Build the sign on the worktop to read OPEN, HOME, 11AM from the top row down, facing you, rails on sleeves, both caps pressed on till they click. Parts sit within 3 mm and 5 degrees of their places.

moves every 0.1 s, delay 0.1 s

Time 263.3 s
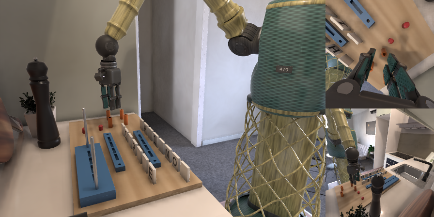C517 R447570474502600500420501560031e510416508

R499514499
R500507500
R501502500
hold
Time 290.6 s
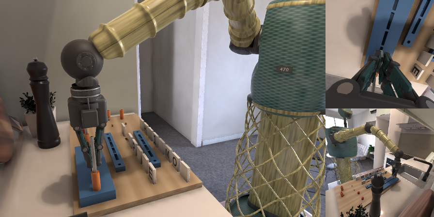C517 R458571375501600501592499539007e550458431

R500500501
hold
R499500501
hold
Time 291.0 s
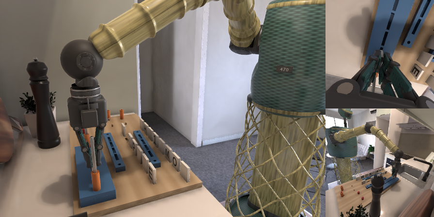C517 R458571375501600501592499539007e550458431

hold
hold
R500501501
R499503503
R499504504
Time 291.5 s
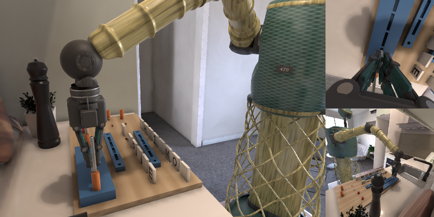C517 R458572376501600501592499539007e549458431

R499504502
R500504500
R500505500
R500505500
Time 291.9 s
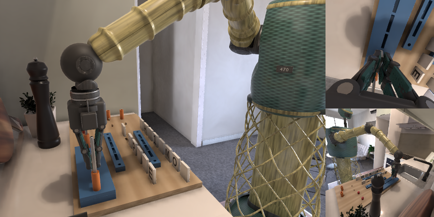C517 R457574376501600501592499539007e549459431

R500505500
R500500500
hold
hold
hold
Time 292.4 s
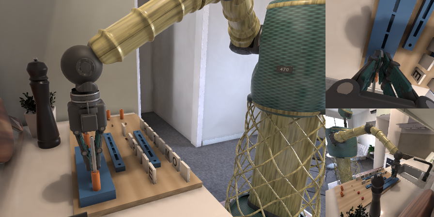C517 R457574376501600501592499539007e548459431

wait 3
R501499500
R501498500
R501499500499500501500
R501502500
R501504500
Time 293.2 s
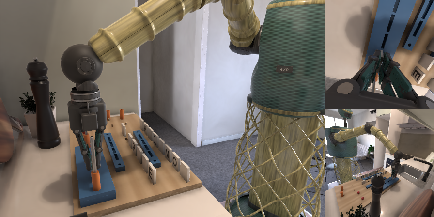C517 R458574376500600500592500539007e549458431

R500506500
R500506500
R500508500500500500500
hold
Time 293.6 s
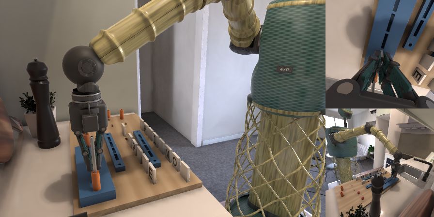C517 R458576376501600500592500539007e549460430

R500501500
hold
hold
hold
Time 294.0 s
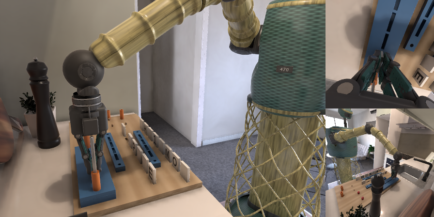C517 R458577376501600500592499539007e549460430

hold
hold
R500500499
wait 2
R500501500500500500516
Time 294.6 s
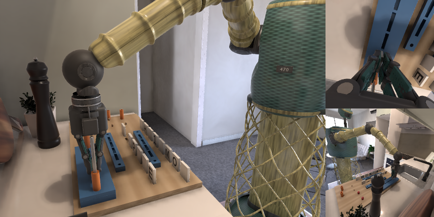C517 R458577376501600500592499539007e548460430

hold
hold
hold
hold
R501498500
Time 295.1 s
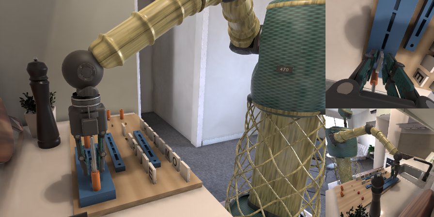C517 R458577376501600500592499539023e548460430

R500494500
R501486500
R502477502
R506475510e507475507
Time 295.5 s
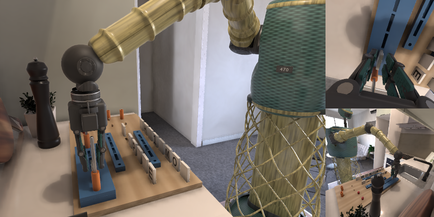C517 R458571376501600500592499539023e550456431

R512481520e507466512
R519489532e506458518
R526496542e509454521
R531499549e514457519
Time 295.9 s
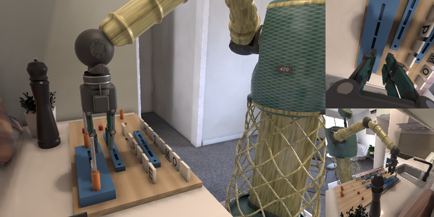C517 R466566388501600500592500539023e553440438

R533500550e518462517
R533501550e517466516
R533502550e515469517
R532506550e511473517
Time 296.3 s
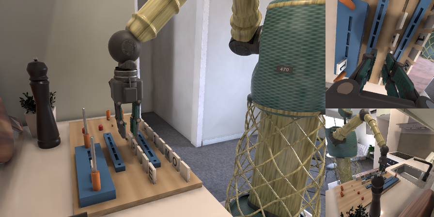C517 R480565410500600500592500539023e560424446

R532513550e506479516
R529520547e499486513
R525525541e492493510
R519522529e490497507
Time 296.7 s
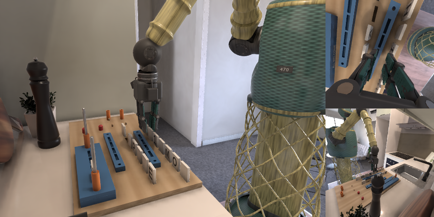C517 R493573429501600500592499539023e560417452

R511514516e493500503
R505507507e497502500
R502503502501500500500e500502499
Re500501499
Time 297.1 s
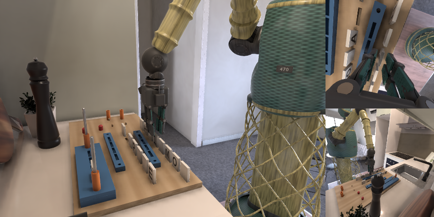C517 R496576434501600500592499539023e558417453

hold
hold
R501503500
R502506499
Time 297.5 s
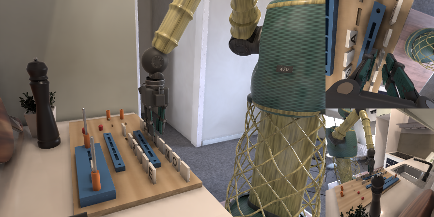C517 R496577434501600501592499539023e558417453

R502510499501500499500
R501512500
R500511500500500500500
R500509500
